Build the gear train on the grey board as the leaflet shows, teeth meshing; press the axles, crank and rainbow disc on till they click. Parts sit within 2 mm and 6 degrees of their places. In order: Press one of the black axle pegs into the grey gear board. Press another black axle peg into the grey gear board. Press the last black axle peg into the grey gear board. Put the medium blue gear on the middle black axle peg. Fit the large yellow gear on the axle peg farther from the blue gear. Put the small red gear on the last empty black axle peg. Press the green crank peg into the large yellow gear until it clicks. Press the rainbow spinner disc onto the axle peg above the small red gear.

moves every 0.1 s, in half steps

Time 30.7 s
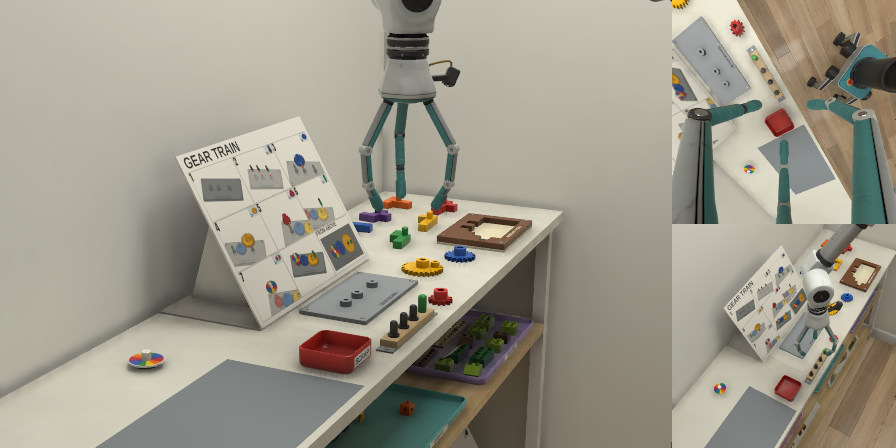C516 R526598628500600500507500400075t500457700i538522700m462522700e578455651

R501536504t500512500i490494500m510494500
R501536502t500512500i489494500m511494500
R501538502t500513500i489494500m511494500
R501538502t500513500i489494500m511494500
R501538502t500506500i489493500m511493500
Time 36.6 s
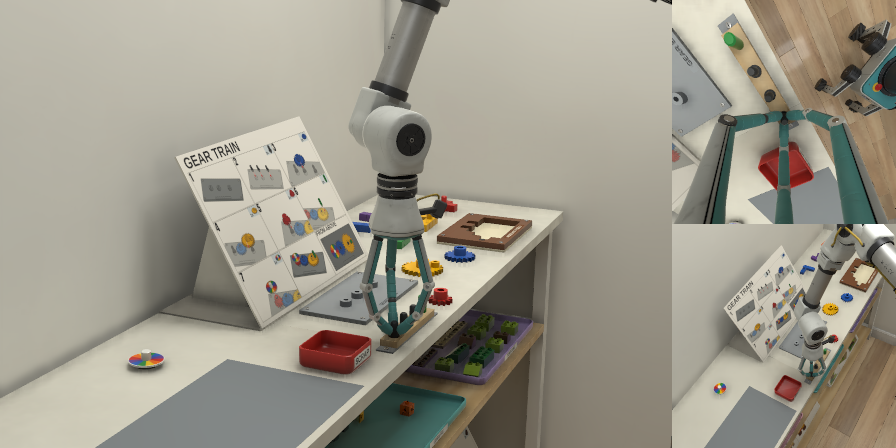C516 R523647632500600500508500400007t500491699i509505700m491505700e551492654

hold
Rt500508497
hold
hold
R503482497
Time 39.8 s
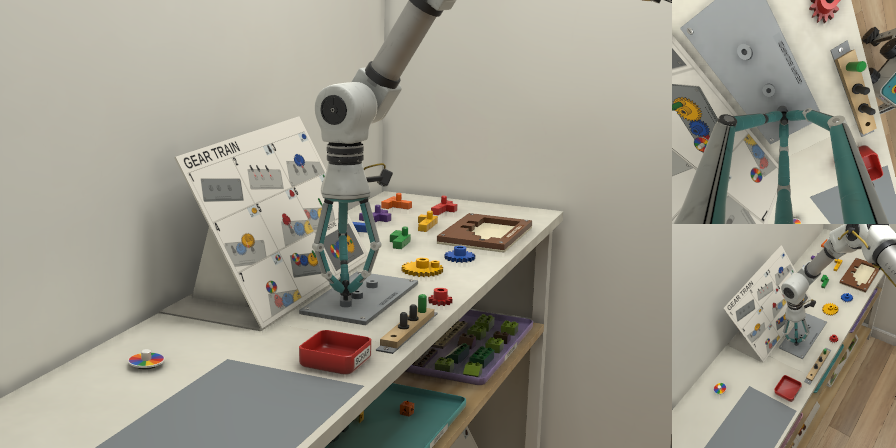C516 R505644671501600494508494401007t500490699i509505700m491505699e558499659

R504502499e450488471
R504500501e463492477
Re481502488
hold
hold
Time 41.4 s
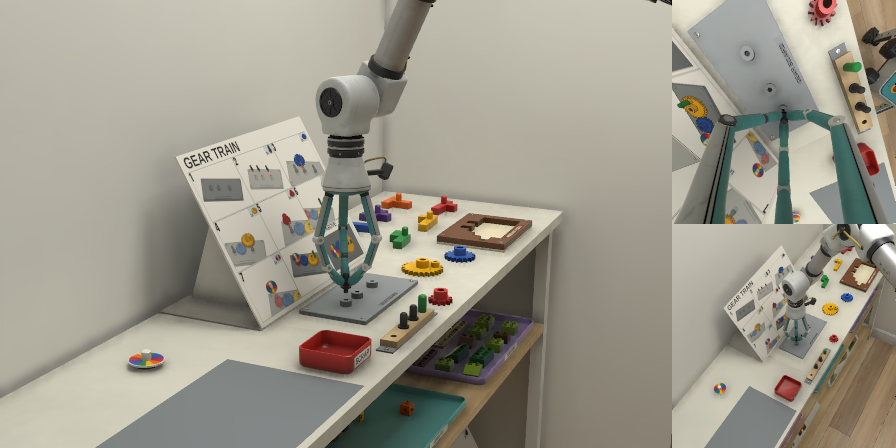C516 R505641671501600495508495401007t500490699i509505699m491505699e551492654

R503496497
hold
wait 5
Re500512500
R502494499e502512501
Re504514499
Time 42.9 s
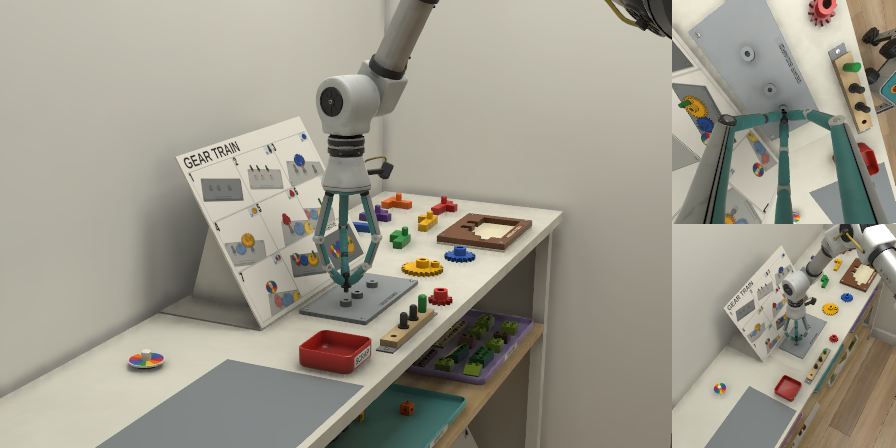C516 R505641671500600495508495400007t500490699i509505699m491505699e553493653

Re511520499
Re511520497
Re511520497
Re511520497
Re511520497
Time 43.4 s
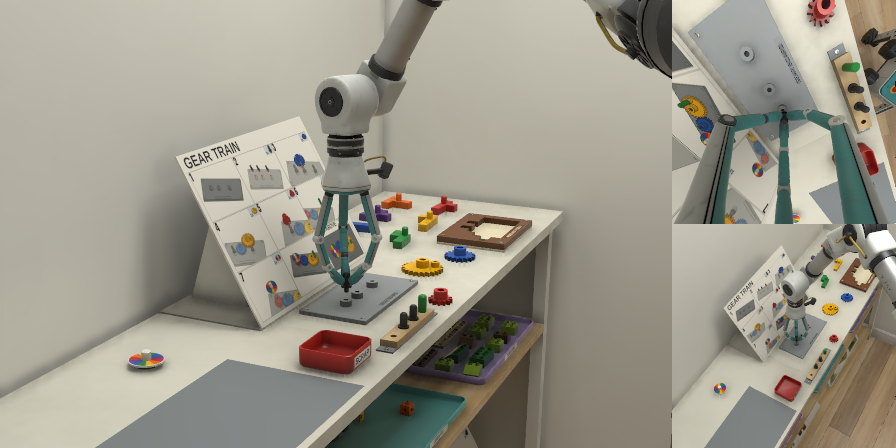C516 R505641671501600495508495400007t500490699i509505699m491505699e555495652

Re509520496
Re510520495
Re510522495
Re510524495
Re510524495
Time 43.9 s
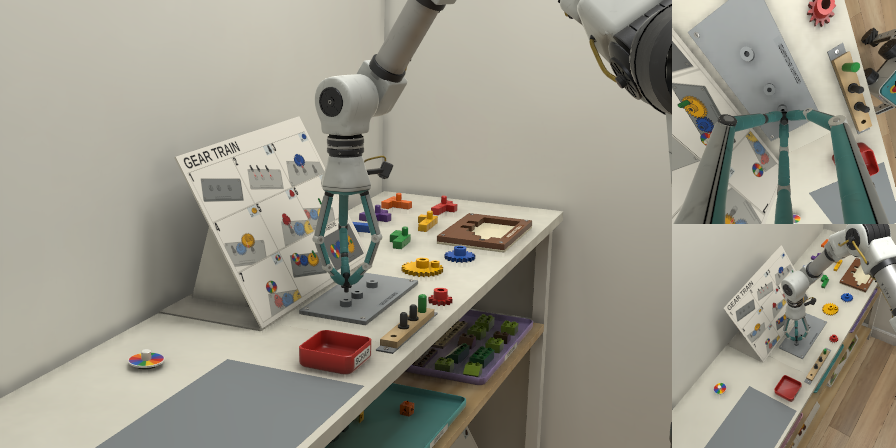C516 R505641671501600495508495400007t500490699i509505699m491505699e557497650

Re510524493
Re510524493
R502498499e508524494
Re506522495
hold
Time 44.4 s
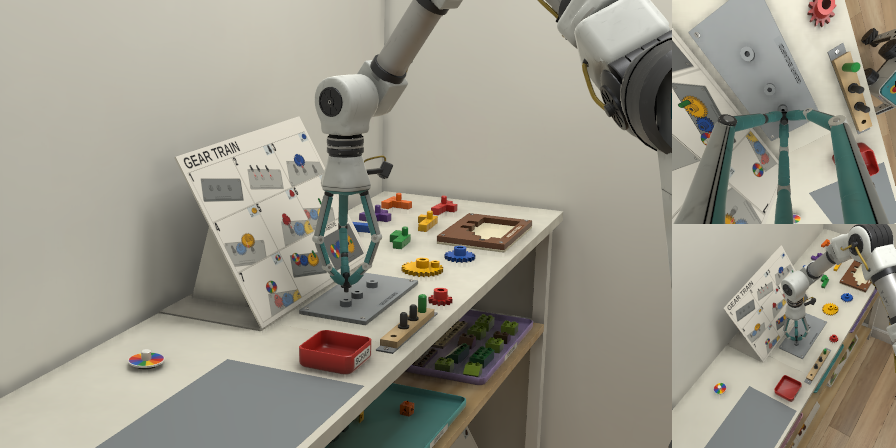C516 R505641671501600495508495400007t500490699i509505699m491505699e560500648

Re502518501
R501500496
R501500496
hold
hold
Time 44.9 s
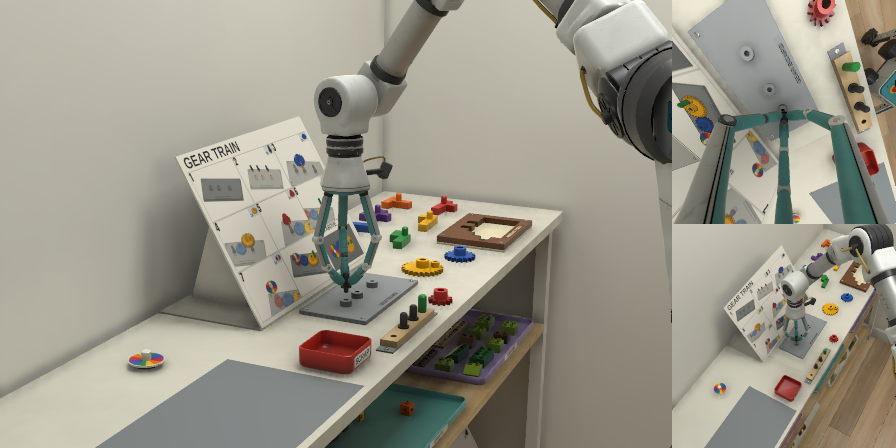C516 R505641671501600495508495400007t500490699i509505699m491505699e560501647

R503506497505500504500
R503512497509500505500
R503516497
R502512499505500504500
R503510497
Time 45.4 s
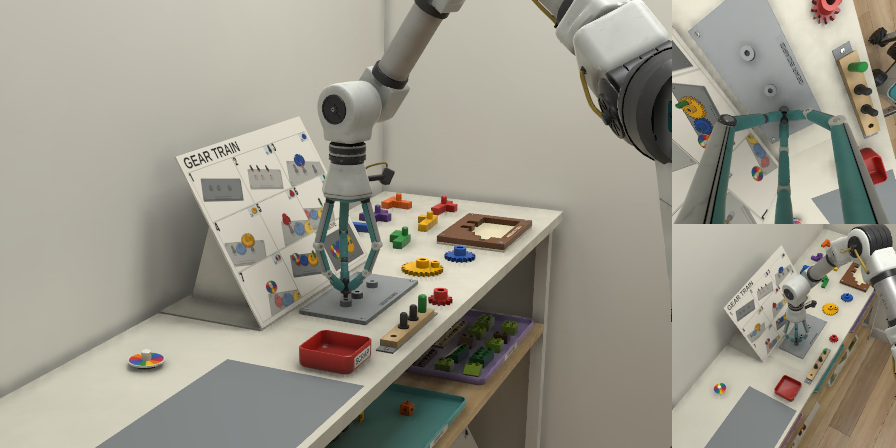C516 R505644671499600499508499400007t500490699i509505699m491505699e559501647

R503508497
R503510497i490492496m511495496
R503510497
hold
R502506499
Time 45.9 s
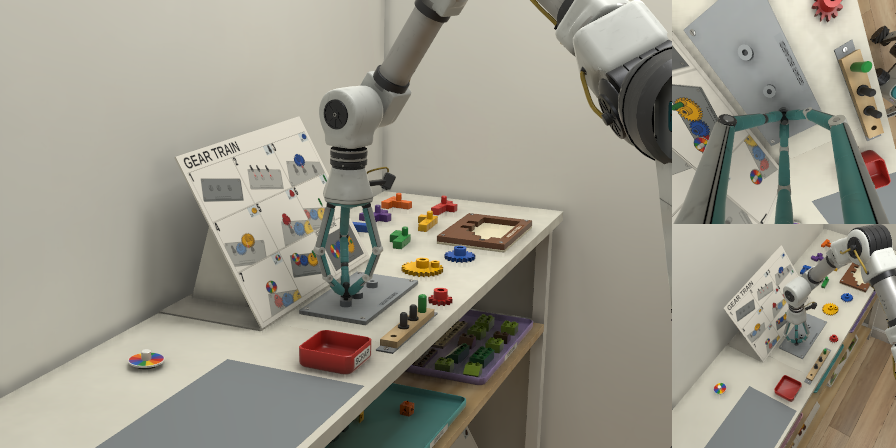C516 R505645671499600499508499400007t500491699i509505699m492505699e559502647

hold
hold
hold
R503508497
R503514497
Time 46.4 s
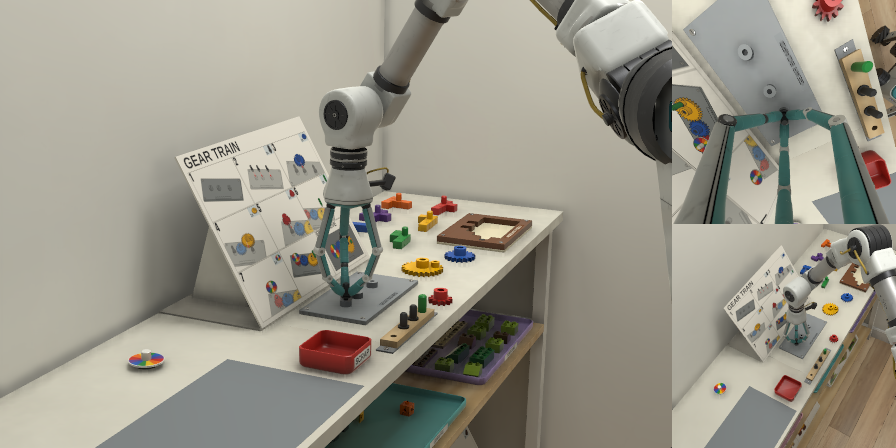C516 R505646671499600499508499400007t500491699i509505699m492505699e559502647

R505520497i489494496m510494496
R505524497
R505524497
R505522497
R505508497
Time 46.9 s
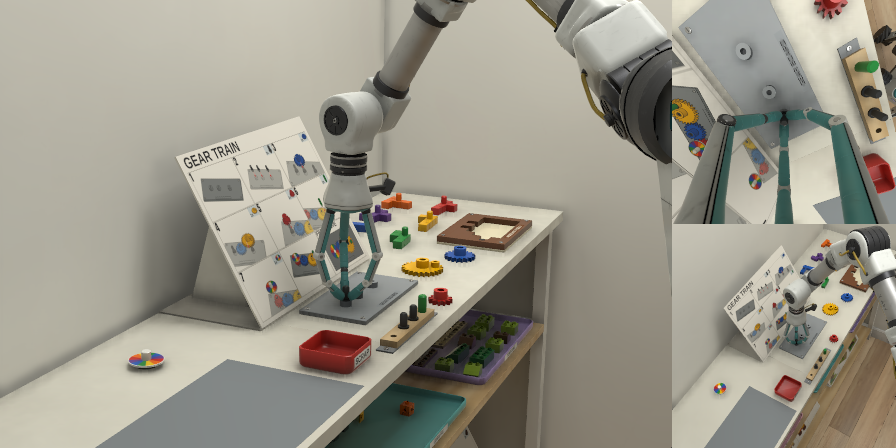C516 R505648671498600499508499400007t500490699i509505699m492505698e558504648

R505500497
R502494499
R502490499
R502490499
hold
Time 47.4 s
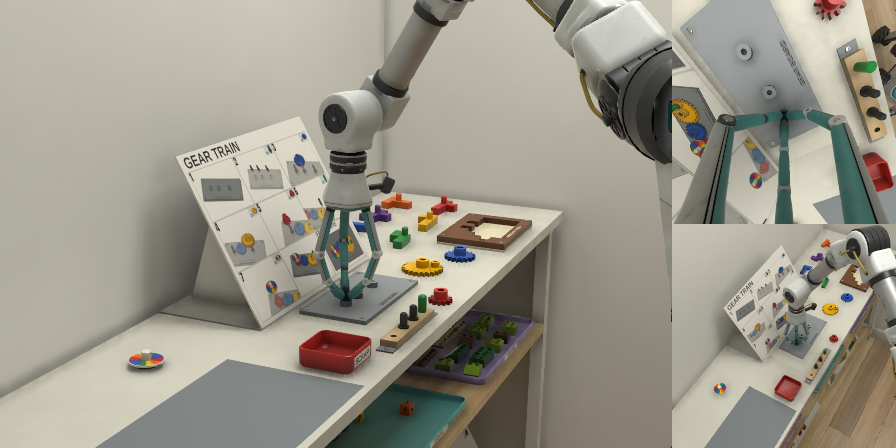C516 R505647671499600499508499400007t500490699i509505699m492505699e558503648

hold
Rt500506498i491495497m508495497
Rt500502499i497498499m503498499
Rt500499500i501500500m499500500
Rt500499500i501501500m499501500
Rt500498500i502501500m498501500
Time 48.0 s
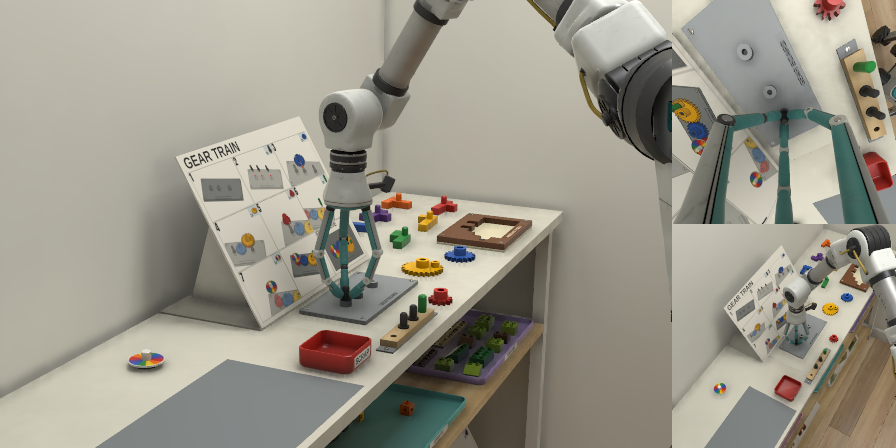C516 R505646671499600499508499400011t500489699i511506700m490506699e559502648

Rt500498500
Rt500494500i504503500m495503500
hold
Rt500496500i503502500m496502500
hold
R503494497t500499500
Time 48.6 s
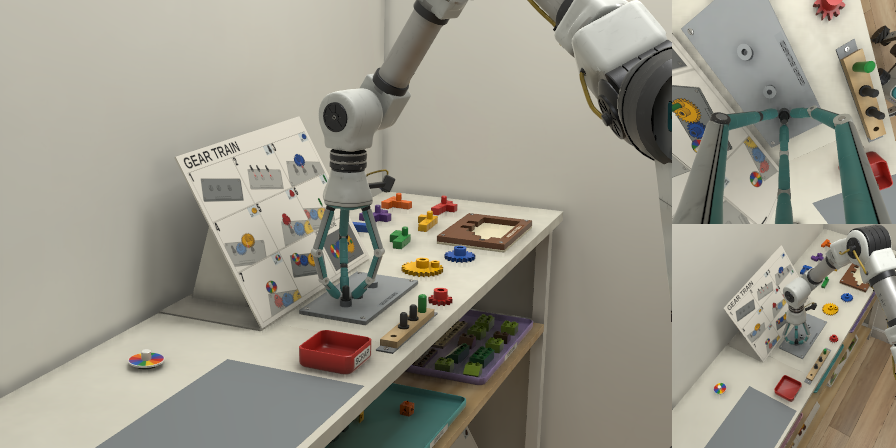C516 R505646671499600499508499400023t500482699i515509700m485509700e559502648

R503482497
R504466495
R510448486
R521440471
R544450444
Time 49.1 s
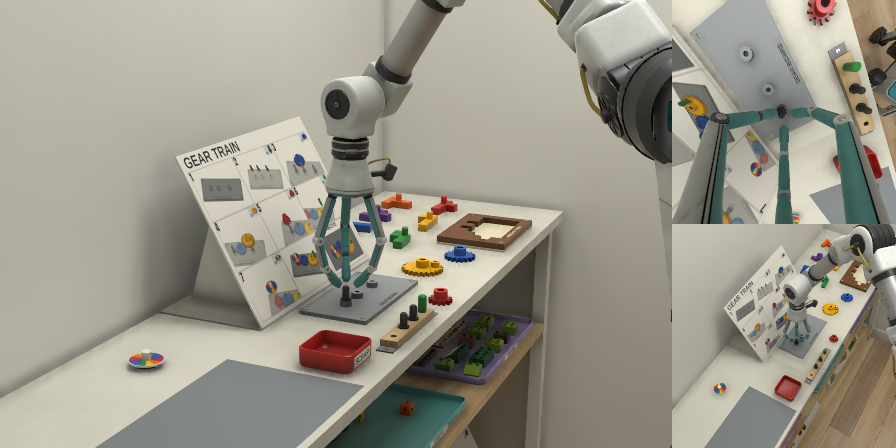C516 R506640670499600499508499400023t500482699i515509700m484509700e561497645

R562466418501500498500
R575482399
R581492393
R578504396501500498500
R571516406
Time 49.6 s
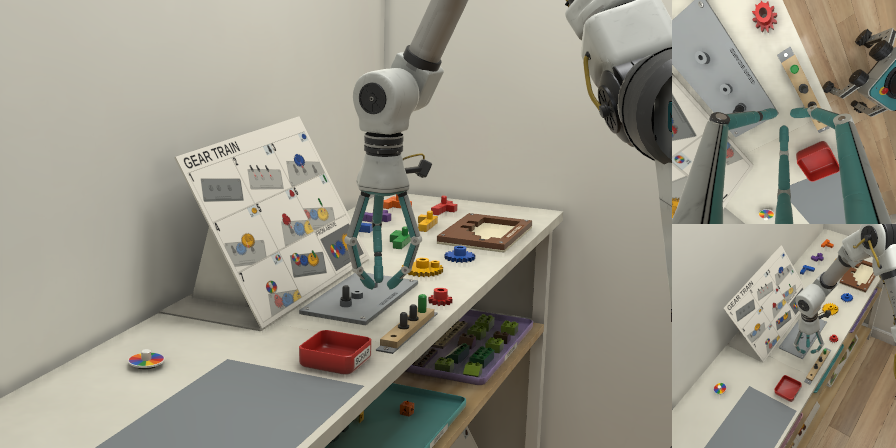C516 R520636651499600500508500400023t500482699i515509700m484509700e566485637

R552536428
R534550454500500500500
R519554477
R509546490
R504530495
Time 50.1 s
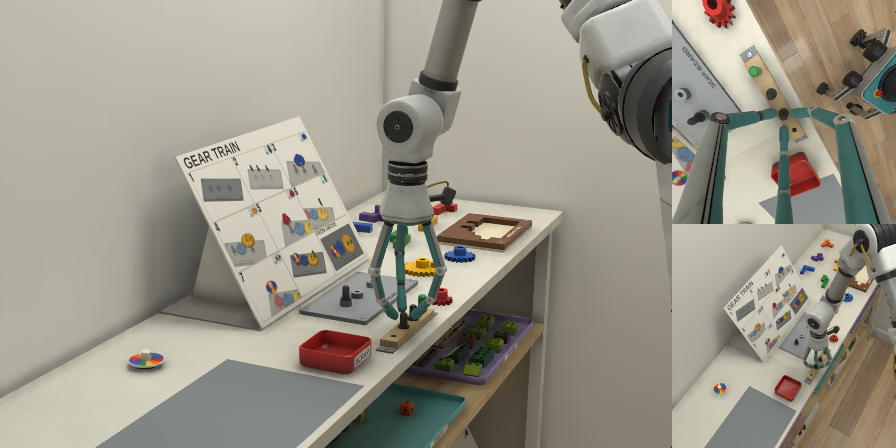C516 R527645642500600500508500400023t500482699i515509700m484509700e561488637

hold
R502504499
hold
hold
hold
Rt500502500i497498500m502498500
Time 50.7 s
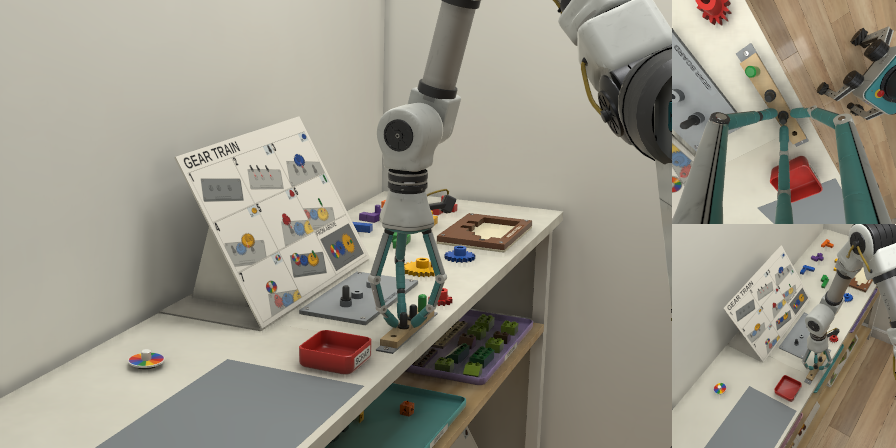C516 R527647642499600500508500400023t500482699i515509700m484509700e559490638

Rt500505500i495497500m504497500
hold
R501498498t500505500i495497500m505498500
Rt500505500i495497500m505498500
Ri495497500m504498500
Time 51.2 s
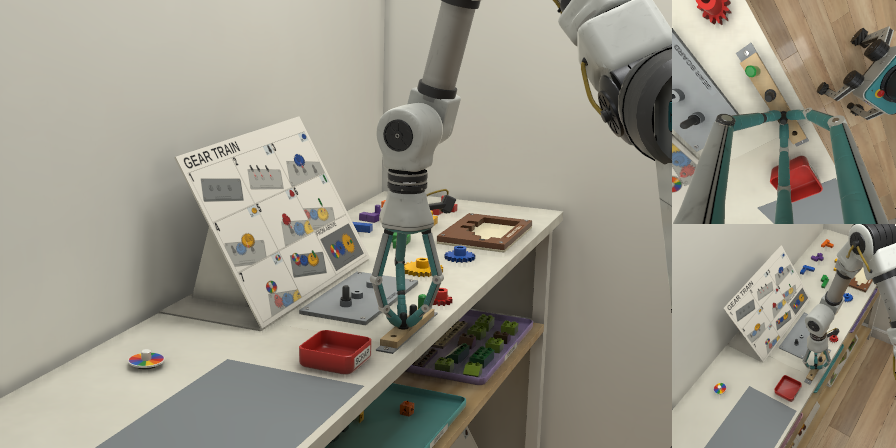C516 R527648642499600500508500400010t500488700i509505700m490506700e559490638

Rt500501500i498499499m501499500
Rt500504498i493496496m506496497
Rt500508496i488493494m511493495
Rm511494495
Ri490494496
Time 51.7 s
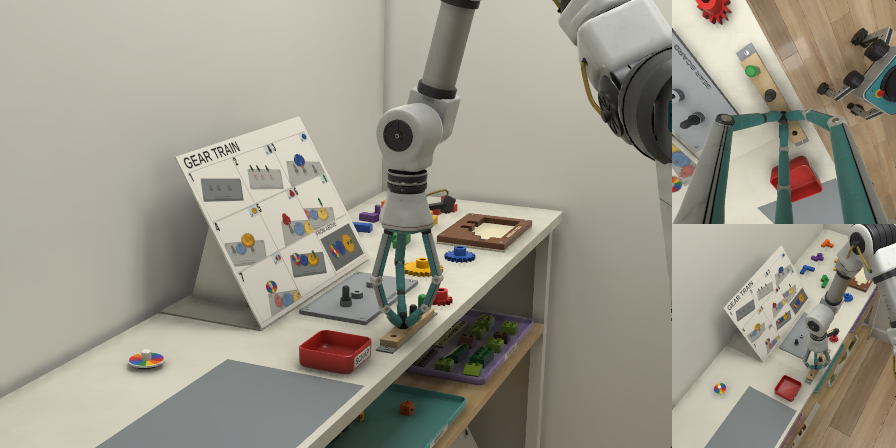C516 R527648642499600500508500400007t500489698i508505699m491505699e559490638

Rt500508498m510495496
Rt500506499i491494497m508496497
Rt500505499i493495498m506496498
hold
hold
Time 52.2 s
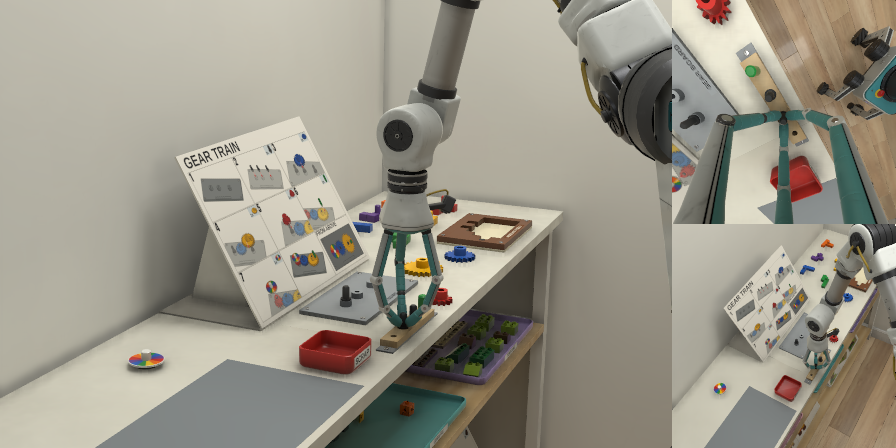C516 R527648642499600500508500400008t500489699i508505700m491505699e559490638

R502480499
R502460501
R497432512
R488416526
R475424557e559482511
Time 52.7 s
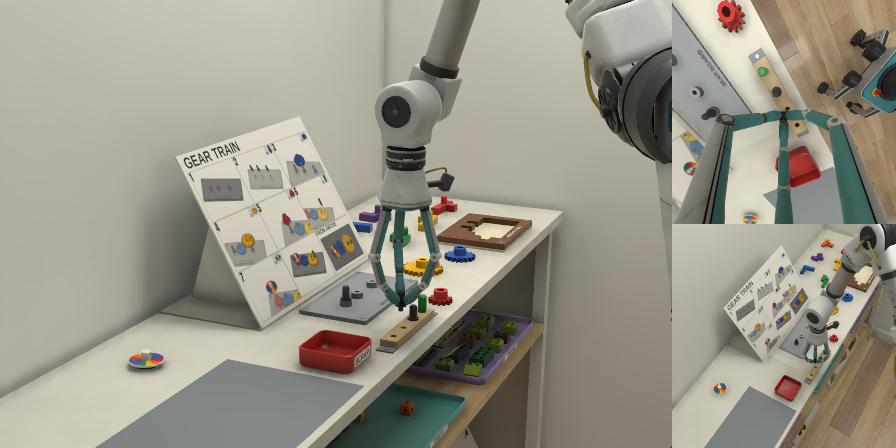C516 R526637644499600500508500400008t500489699i508505700m491505699e565484635

R465444585e547510531
R453470611e527538550
R447486624e507554554
R446496628
R448506622
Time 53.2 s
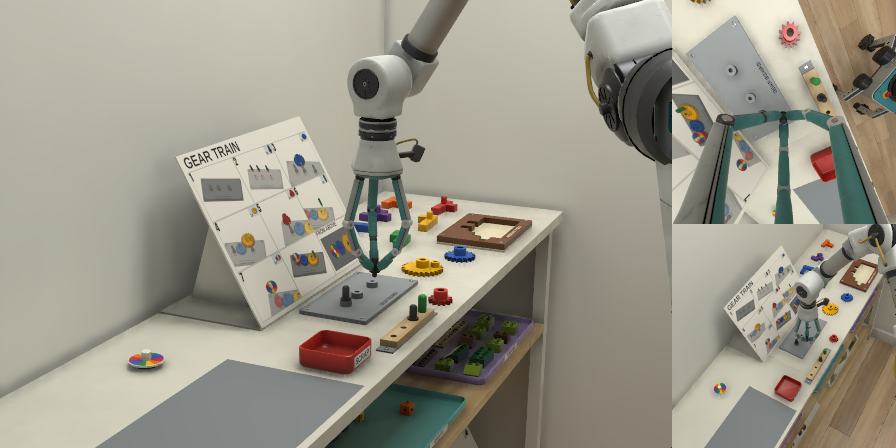C516 R516632667500600499508499400008t500489699i508505700m491505699e571489643

R458522602
R467538578
R480546546
R491544524
R498530508
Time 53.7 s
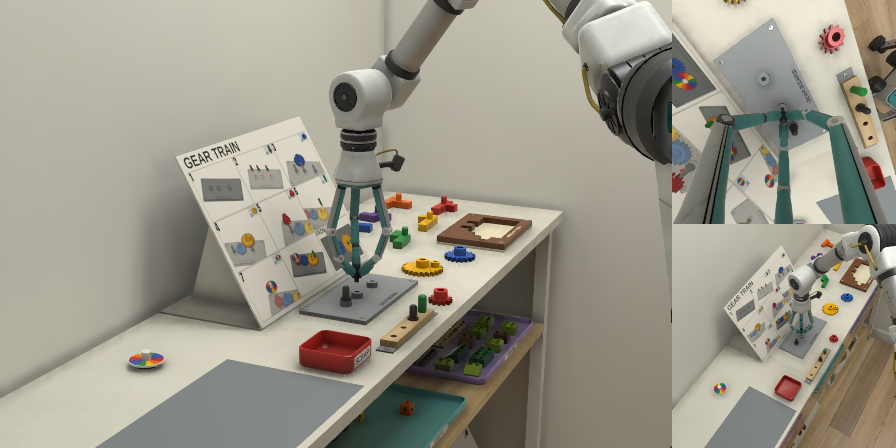C516 R510641681500600499508499400008t500489699i508505700m491505699e566501650

hold
R502504499
hold
Ri493495497m507497497
R503498497
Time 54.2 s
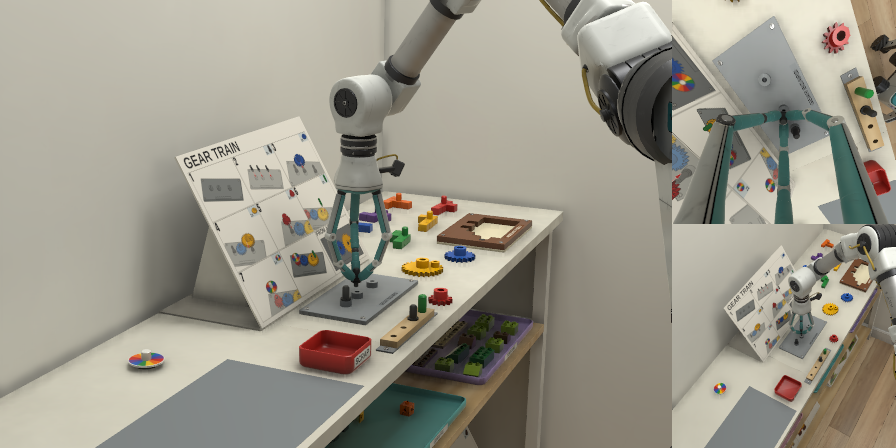C516 R510642681499600500508500400008t500489699i508505700m491505699e566503651

hold
hold
R502500499498500499500
R504504499496500499500
R504506499
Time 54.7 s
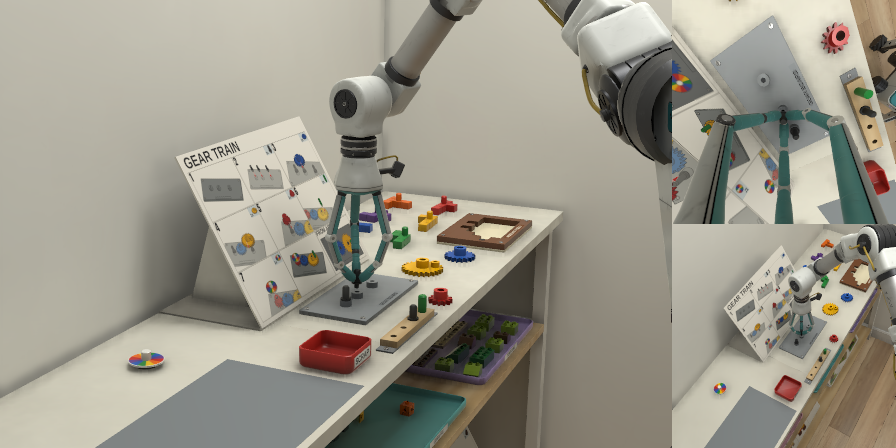C516 R510643681500600498508498400008t500489699i508505700m491505699e566503651

R502508501
R500506500t500506498i492494496m507496497
R501508498
R503510497m508496497
R505510497
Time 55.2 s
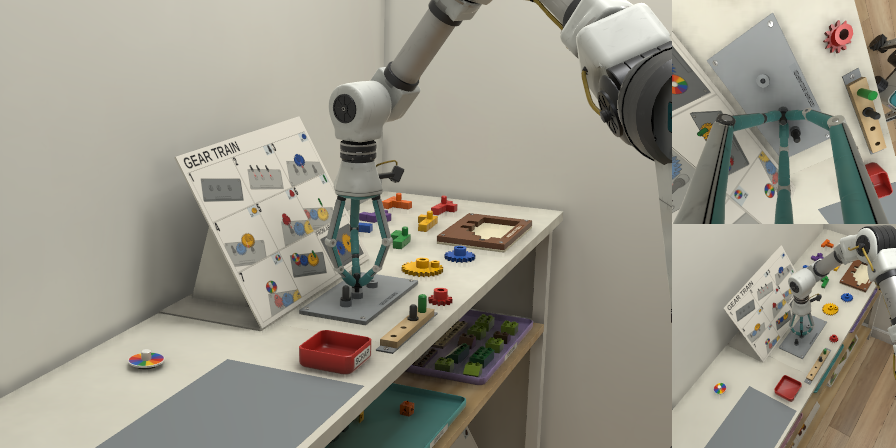C516 R510645681500600498508498400008t500489699i508504699m491505699e565505652

Rt500507498i491494497m508495497
Ri490494496m509495497
R503504497t500508498i490493496m509494497
hold
hold
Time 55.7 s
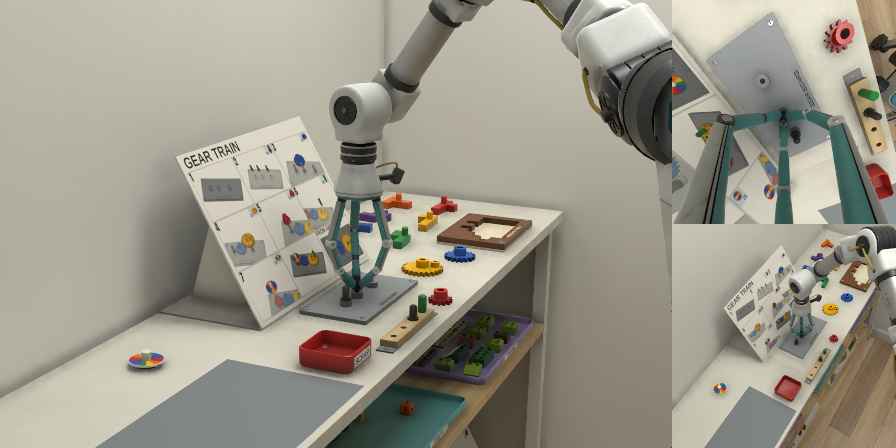C516 R510645681500600498508498400007t500489699i508504699m492505699e565506653

hold
R505508497
R505514497
R506520495
R506524495
R506524495
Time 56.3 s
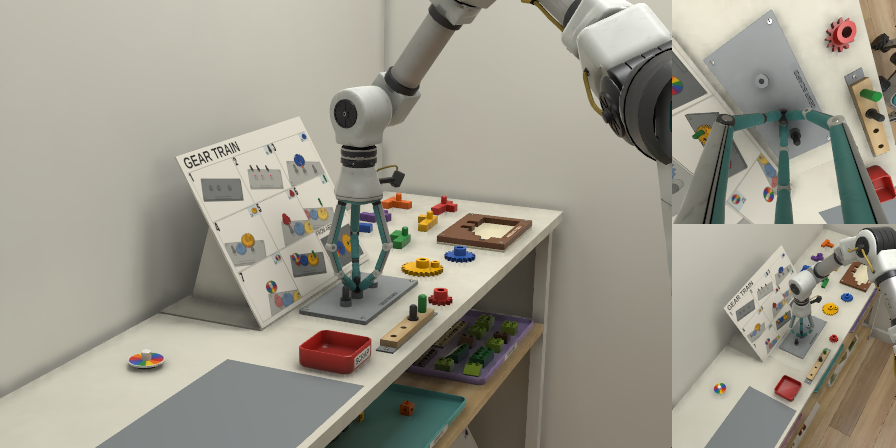C516 R510647681500600499508499400007t500489699i508504699m492504699e565507653

hold
R505508497t500508497i489494496m509495496
R503500497
R502494499
R502490499
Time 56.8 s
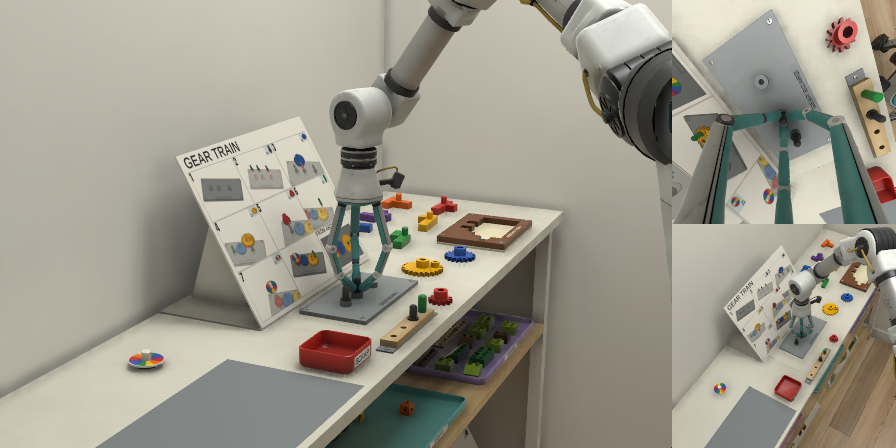C516 R510647681500600498508498400007t500489699i508504699m492505699e565507653

R502490499
hold
hold
Rt500506498i492495497m507495497
Rt500502499i497498499m503498499
Rt500499500i501500500m499500500
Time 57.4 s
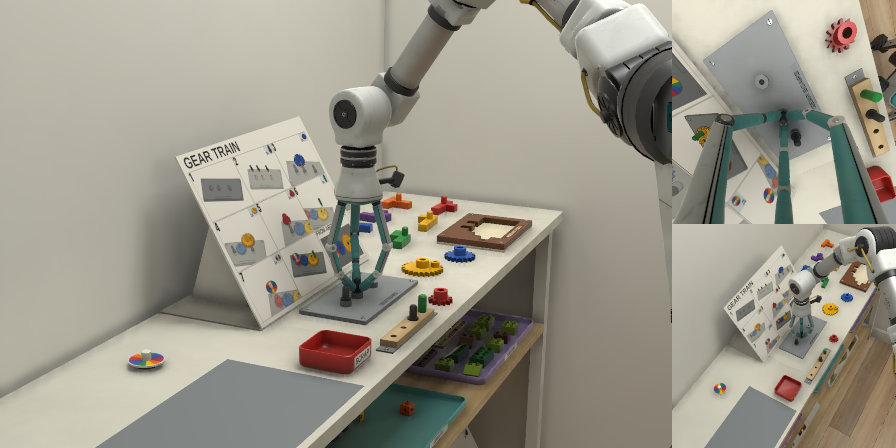C516 R510647681500600498508498400009t500488699i509505700m491505699e565507653

Rt500499500i501501500m499501500
Rt500498500i501501500m498501500
Rt500498500i502501500m498501500
Rt500495500i505503500m495503500
Rt500496500i505503500
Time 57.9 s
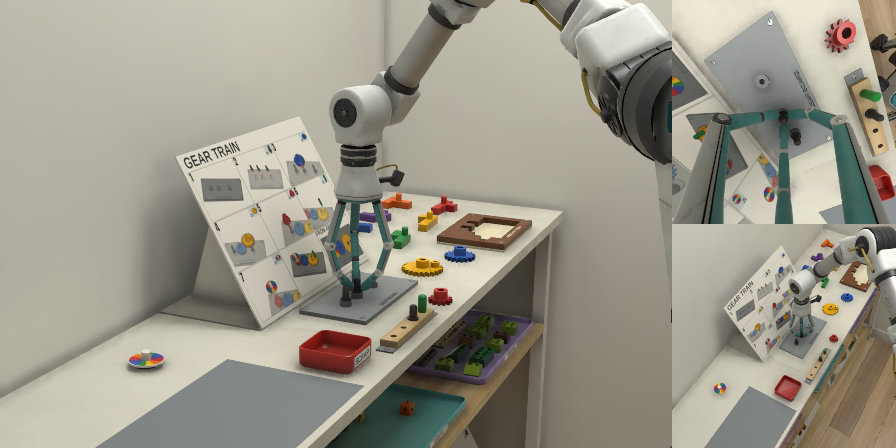C516 R510646681500600498508498400018t500484699i513508700m487508699e565506653

Ri504502500
Rm498501500
R502494499
R502482499
R504466495
R511448484
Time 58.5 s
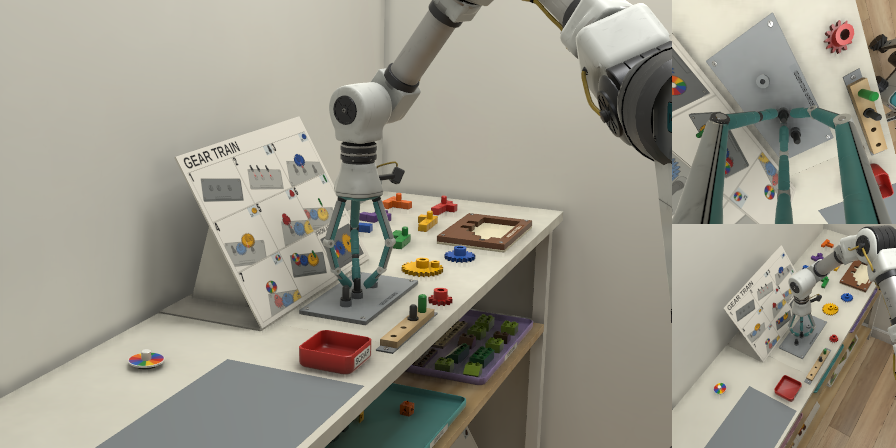C516 R510645681500600498508498400023t500482699i515509700m484509699e566505652

R522438469
R540446441502500501500
R560464416
R574482397
R578494390502500501500
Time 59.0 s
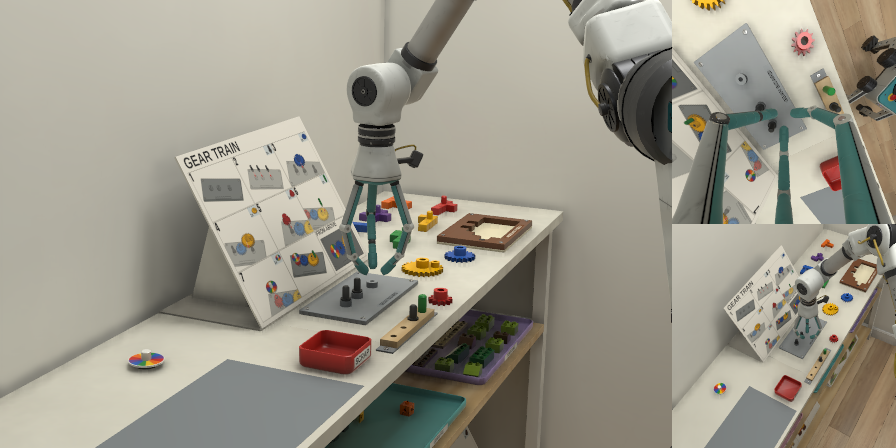C516 R518636669500600499508499400023t500482699i515509700m484509699e571492646

R575504393
R569516401
R553534426
R535550452
R519554477
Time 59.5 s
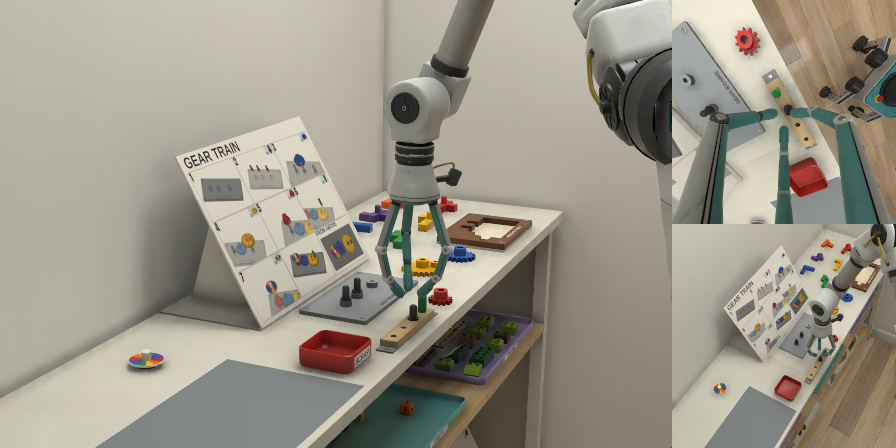C516 R531640652499600500508500400023t500482699i516509700m484509699e571487641

R509548490
R503530497
hold
R501502498502500501500
hold
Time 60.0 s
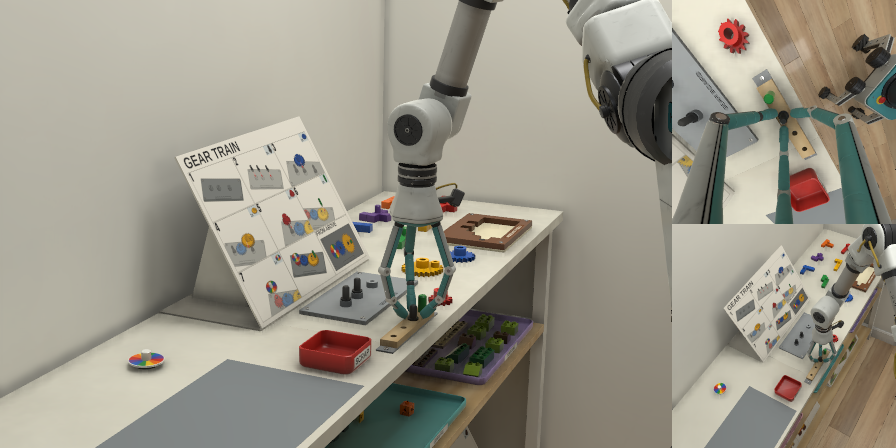C516 R531647651499600500508500400023t500482699i516509700m484509699e568491643

hold
hold
R502498499t500501501i497498500m502499501
Rt500504501i495497500m504498501
Rm504498500
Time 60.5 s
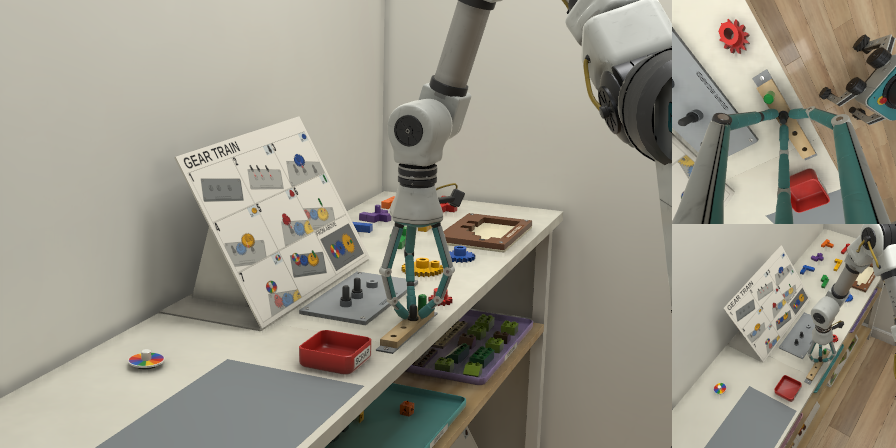C516 R532647651499600500508500400017t500485700i512507700m486508700e567491643

Rt500506500i495497500m506497500
Rt500506500i495497500m506497500
Rt500506500i495497500m505497500
Rt500502499i497499499m503498499
Rt500506497i492496496m508495496
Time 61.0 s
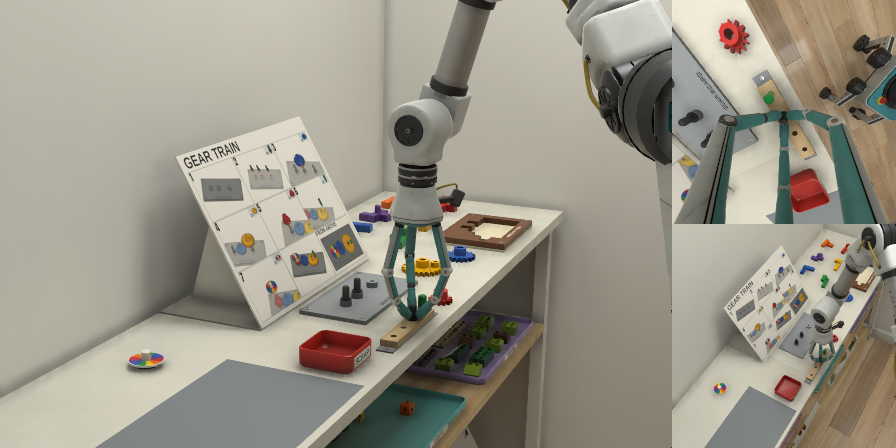C516 R532647651499600500508500400009t500489700i509505700m490506701e567491643

Rt500509496i488493494m512493494
Ri489493495
hold
hold
R501482498
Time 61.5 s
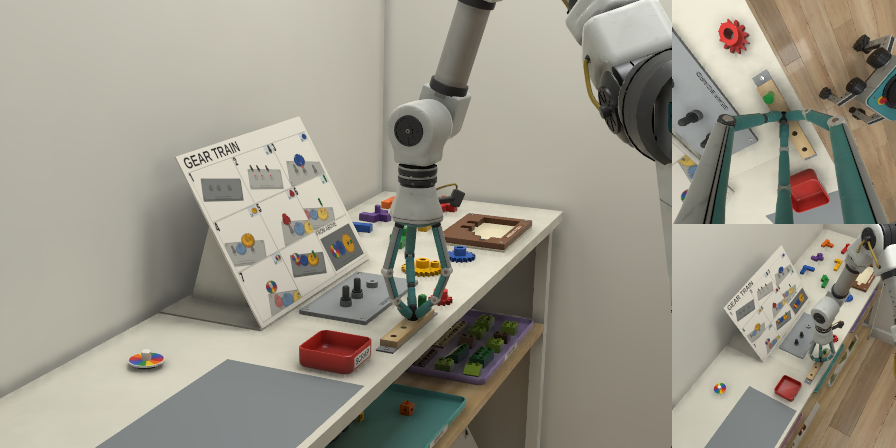C516 R532647651499600500508500400007t500490699i508505699m491506700e567491643

R501466498
R498438506
R496422520
R487424546
R479440573
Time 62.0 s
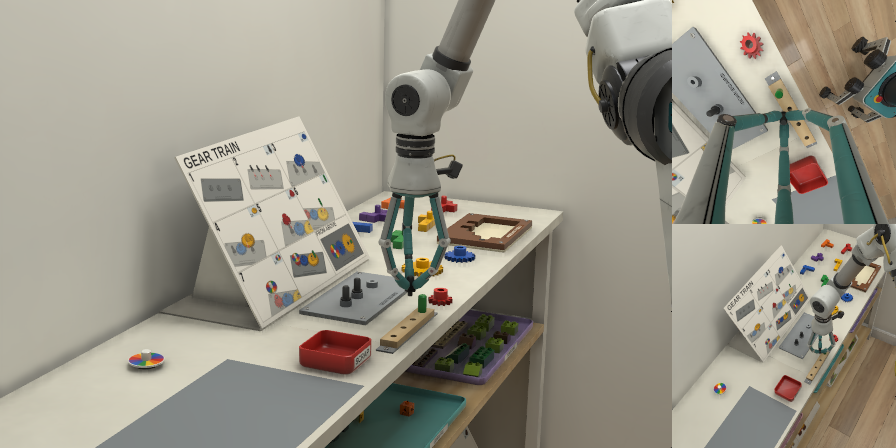C516 R530635655499600501508501400007t500490699i508505699m491506700e574485640

R469464597
R464482615
R462492622
R462496624
R463500620
